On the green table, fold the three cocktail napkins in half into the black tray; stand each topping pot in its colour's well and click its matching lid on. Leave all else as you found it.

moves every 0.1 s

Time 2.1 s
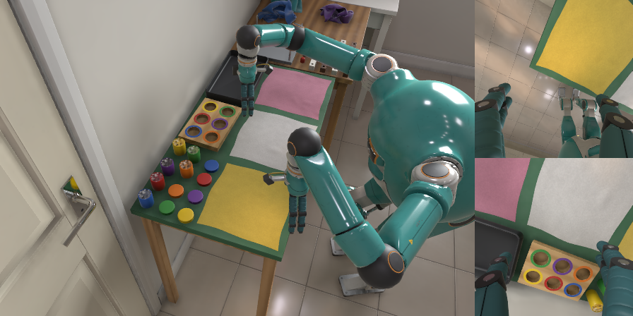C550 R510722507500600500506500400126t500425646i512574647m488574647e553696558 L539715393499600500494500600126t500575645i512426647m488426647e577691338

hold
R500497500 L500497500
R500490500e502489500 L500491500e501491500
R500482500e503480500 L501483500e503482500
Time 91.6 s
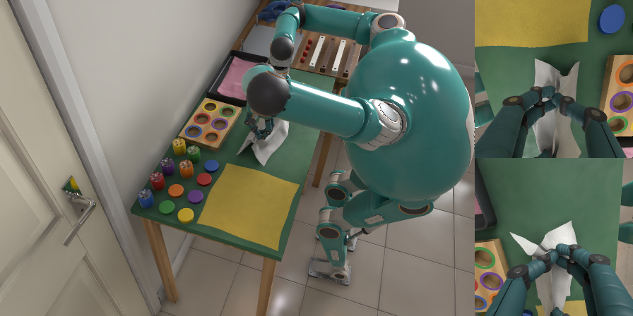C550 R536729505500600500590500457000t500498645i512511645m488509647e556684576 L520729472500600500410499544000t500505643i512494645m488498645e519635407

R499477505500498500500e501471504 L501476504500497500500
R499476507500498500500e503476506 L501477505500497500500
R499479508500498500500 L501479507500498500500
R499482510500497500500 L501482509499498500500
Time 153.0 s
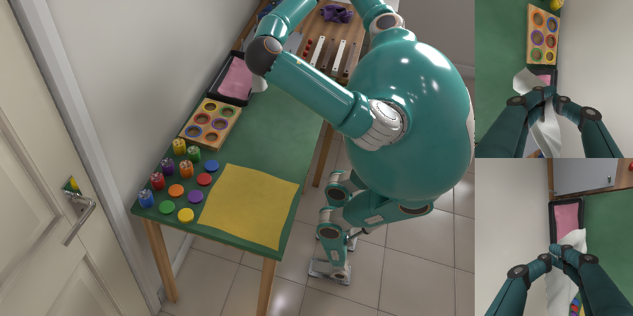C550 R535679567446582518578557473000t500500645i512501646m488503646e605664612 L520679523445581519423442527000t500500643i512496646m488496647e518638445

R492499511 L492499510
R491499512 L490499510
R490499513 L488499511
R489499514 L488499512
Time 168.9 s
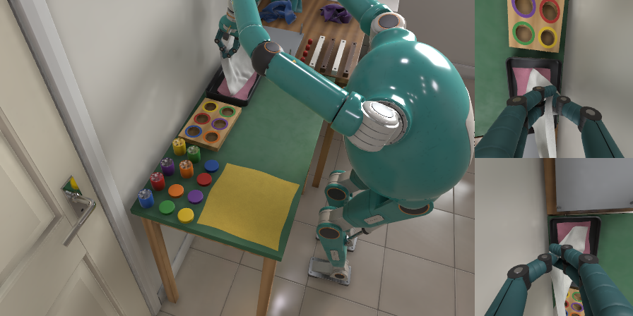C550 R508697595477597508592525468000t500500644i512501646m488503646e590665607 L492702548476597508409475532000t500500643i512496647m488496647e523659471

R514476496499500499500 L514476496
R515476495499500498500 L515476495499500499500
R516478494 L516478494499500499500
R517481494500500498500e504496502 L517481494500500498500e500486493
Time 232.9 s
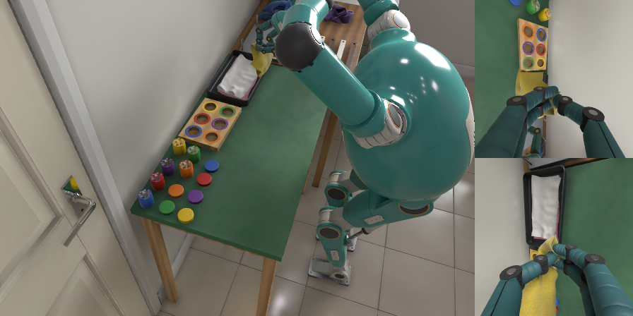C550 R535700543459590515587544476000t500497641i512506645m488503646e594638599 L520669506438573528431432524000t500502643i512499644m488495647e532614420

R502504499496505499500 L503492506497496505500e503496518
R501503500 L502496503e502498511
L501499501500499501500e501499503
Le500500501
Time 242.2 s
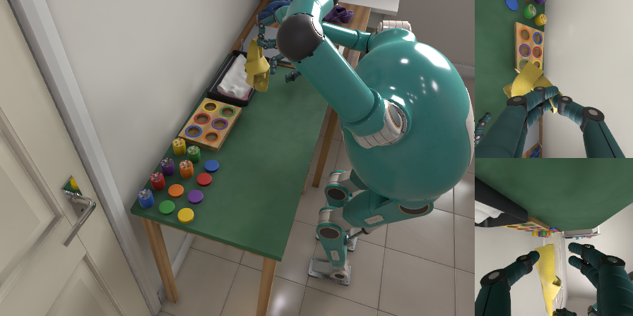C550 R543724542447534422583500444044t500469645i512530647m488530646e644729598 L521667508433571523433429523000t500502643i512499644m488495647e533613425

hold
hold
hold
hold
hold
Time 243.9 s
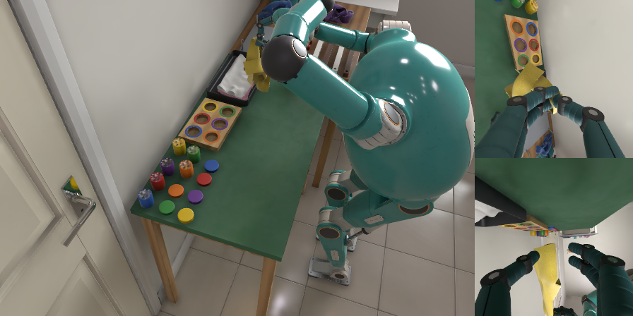C550 R542723541450533420585500447044t500469645i512530647m488530646e642729599 L520667508440571537440429537000t500502643i512499644m488495647e525622418

R498499499499498501500 L498500501500514500500
R498500499499498500500 L498501501500515500500
R499499499499497500500 L498500501501516500500
R499499499499497501500 L497500500501517500500
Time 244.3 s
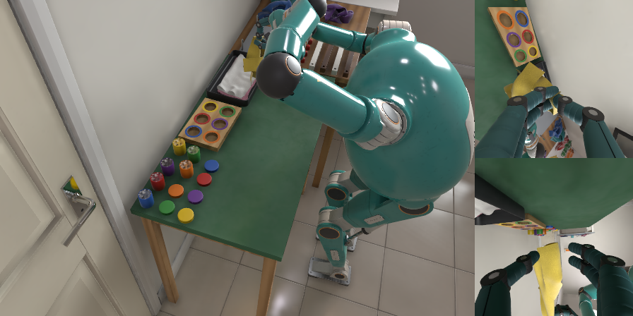C550 R542723541453532418586499450044t500469645i512530647m488530646e640730598 L519667509450571550450429550000t500502643i512499644m488495647e523627410

R498500499499498501500 L497500500500517500500
R498500498499498500500 L497501501500517500500
R498499499499497500500 L497501502500518500500
R498499499499497500500 L497501501500518500500
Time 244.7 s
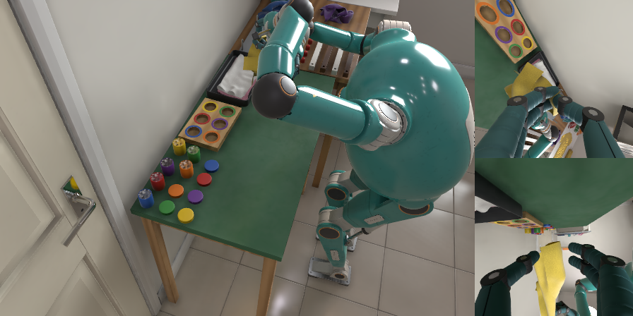C550 R541723540456530416588499453044t500469645i512530647m488530646e637731598 L519667510464571561465429561000t500502643i512499644m488495646e520634402

R498499499499497501500 L497501501500518500500
R499499499499497501500 L497501501500519500500e498511489
R499499499499498500500 L497500502500519500500
R498500499499498500500 L497500502501518500500
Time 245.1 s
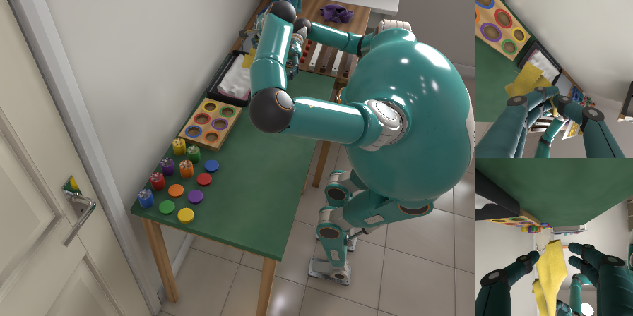C550 R541722540459529414590499457044t500469645i512530647m488530646e635732598 L518667511483571568483430569000t500502643i512499644m488495646e519639398

R498500499499497501500 L497501502501518500500
R498499499499497501500 L497501501500518500500
R498499499499498500500 L497501502500517500500
R498499499500498500500 L497501502500517500500
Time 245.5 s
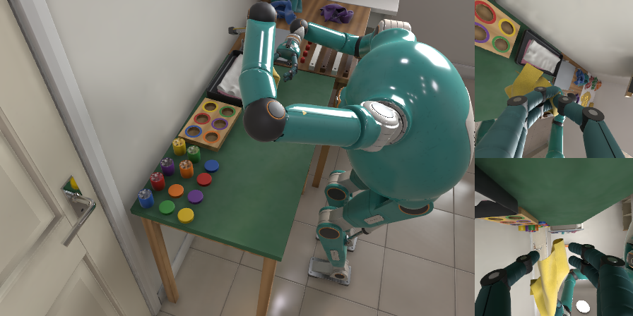C550 R540722539462527412592499460044t500469645i512530647m488530646e632732597 L517668512501571571501429571000t500502643i512499644m488495646e516645398

R499499499500497501500 L497501502500516500500
R499499499499497501500 L497501502500515501500
R498500499 L498501502500515501500
R499500499499498500500 L498500502500514500500
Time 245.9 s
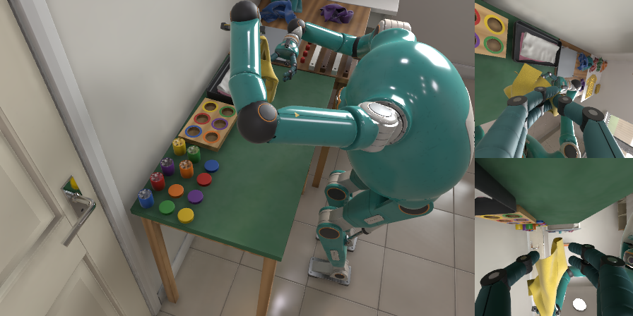C550 R539721539465526410593500464044t500469645i512530647m488530646e630733597 L516668512518571568518429568000t500502643i512499644m488496646e513650402

R499499499 L498500502500513500500
R498499500499498500500 L498501502500512500500
R498500500 L498501502500510500500
R499500499499499500500 L498501502500509500500
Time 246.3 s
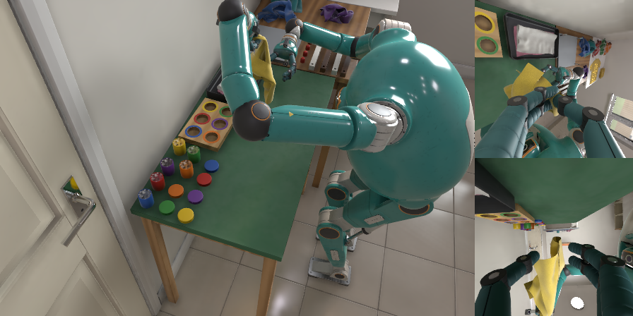C550 R539721539467525409594500466044t500469645i512530647m488530646e628733597 L516668513530571564530429564000t500502643i512499644m488496646e511654407

R500500499499499501500 L499500502500508500500
R499500500 L499500501500505500500
hold
hold
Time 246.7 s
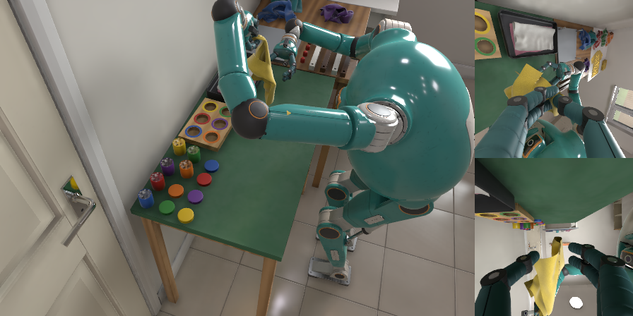C550 R539721539468525409594500467044t500469645i512530647m488530646e628733597 L516668513535571562535429561000t500502643i512499644m488496646e510655409

hold
hold
hold
hold
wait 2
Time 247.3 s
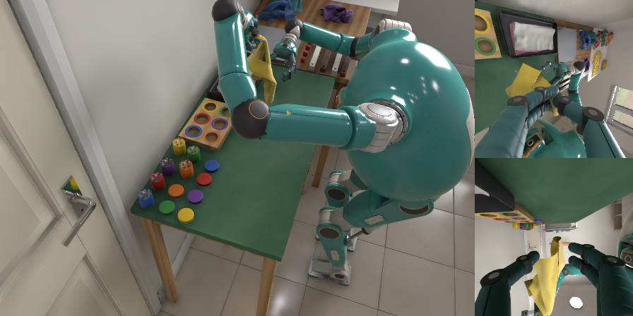C550 R539721539468525409594500467044t500469645i512530647m488530646e628733597 L516668513534571562535429562000t500502643i512499644m488496646e510655409

L498500502
hold
L499500502
hold
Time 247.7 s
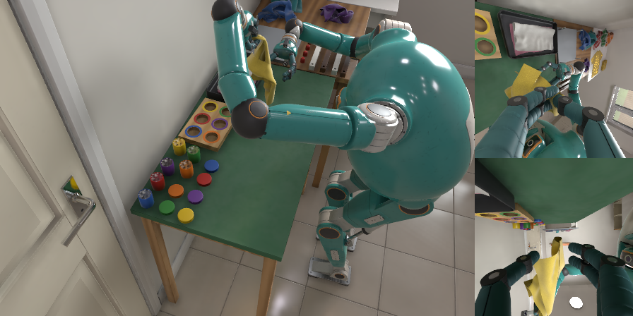C550 R539721539468525409594500467044t500469645i512530647m488530646e628733597 L515668513534571562535429562000t500502643i512499644m488496646e510655409

hold
hold
hold
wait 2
R498500498499501500500 L497501501500493500500
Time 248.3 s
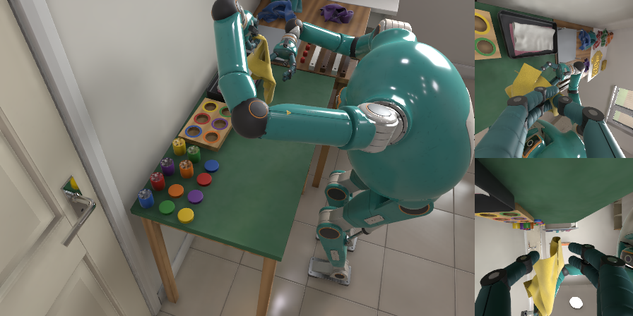C550 R539721539468525409594500467044t500469645i512530647m488530646e628733597 L516668513534571562535429562000t500502643i512499644m488496646e510655410

R496499498499502500500 L495501502500486500500e505492487
R495498498499503500500 L494501502500484500500e506489488
R495498498499504500500 L494501502500484500500
R496498498500504500500 L495500501500484500500
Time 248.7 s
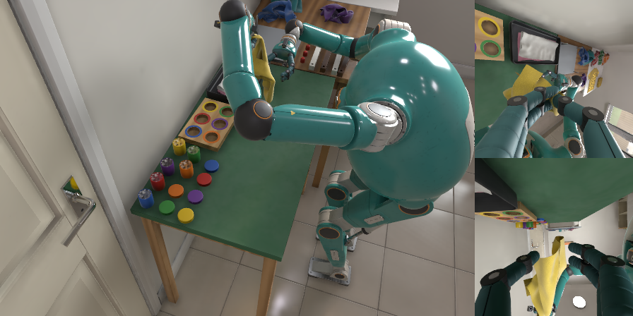C550 R537720538464524410593500463044t500469645i512530647m488530646e628734596 L513669514520571568520429568000t500502643i512499644m488496646e512651404

R495498497500504500500 L496499502500484500500
R495499498500504500500 L495501502500484500500
R494498498500505500500 L495501502500484500500
R494498497500505500500 L495501501500484500500
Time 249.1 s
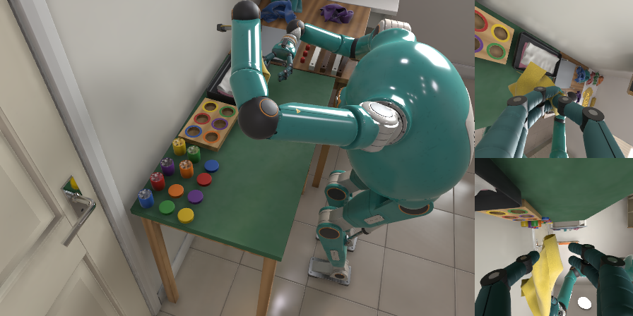C550 R534719537458524412590500457044t500469645i512530647m488530646e628734596 L510668515503571571503429570000t500502643i512499644m488496646e514647402

R494498497499505501500 L495501502500483500500
R493498497499506501500 L495501502500483500500
R493498497500506500500 L495501502500484500500e505487503
R493498497500506500500 L495501503500484500500e505486505
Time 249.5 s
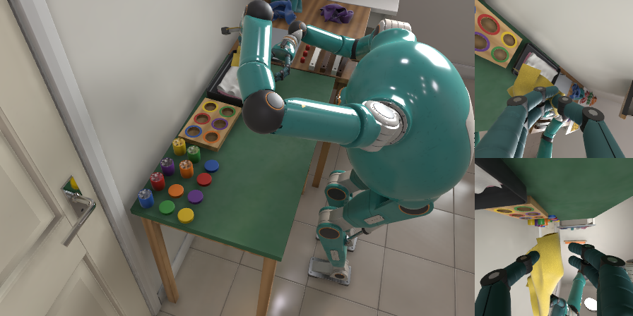C550 R531718536451523416586500449044t500469645i512530647m488530646e628734596 L508669516485570569486429569000t500502643i512499644m488497646e516642402

R493498496500507500500 L495500503500484500500e504487507
R493498496500507500500 L495501502500483500500e503489509
R493497497500506501500 L495501502500483500500e503489511
R492497496499507501500 L495501502499484500500e502490513
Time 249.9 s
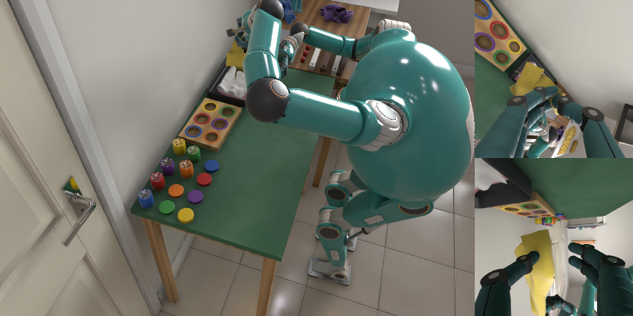C550 R528717534443523421581501441044t500469645i512530647m488530646e628734596 L505669517468570564469429563000t500501642i512498645m488497646e518637405

R492497495499507500500 L495500503500484500500e502490514
R492498496500507500500 L494501503500483500500e503489515
R492498496500507500500 L495502503500483500500
R493498495500507500500e498498501 L495500503500484500500
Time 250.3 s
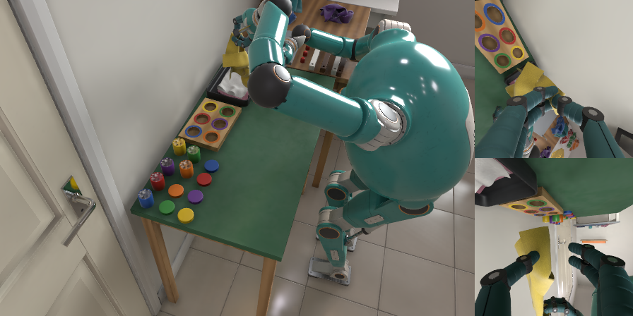C550 R524716532434522428574501433044t500469645i512530647m488530646e627735596 L502669518454570554455429554000t500501642i512498645m488497646e519632412

R493497495499507501500e498499500 L495500503500484500500
R492497495499507501500e496502497 L495501503500484500500t500476483
R492498495500507500500 L494502503500484500500
R492498495500507500500 L494501503500483500500
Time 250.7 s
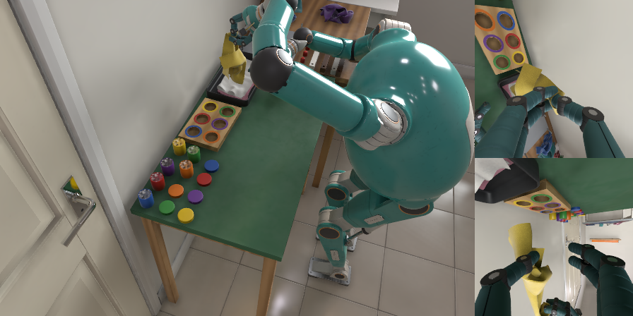C550 R520715530427521435566501425044t500469645i512530647m488530646e625735595 L500669519442570542443429541000t500501642i512498645m488497646e520629421

R493498495500507500500 L494502503500483500500
R493497495500507501500 L494501504500484500500
R492497494499507501500 L493501504499484500500
R492498492498507500500 L492502504499484500500
